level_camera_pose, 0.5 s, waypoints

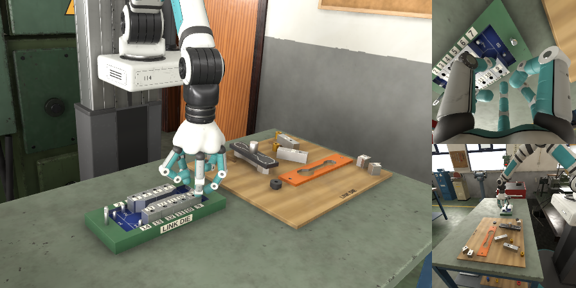R -16 388 742, 1 100 2, 66 1 -75, 36, tips 0 -37 147, 26 -8 108, 12 17 147, -12 17 147, -25 -9 108. Base. Camera 457, 2 36 93, 100 -6 0
R496597435501600502566501425036t500500500i500500500m500500500r500500500l500500500 B500500500

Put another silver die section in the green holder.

R519590450501600502584500446037t500499500r500501500
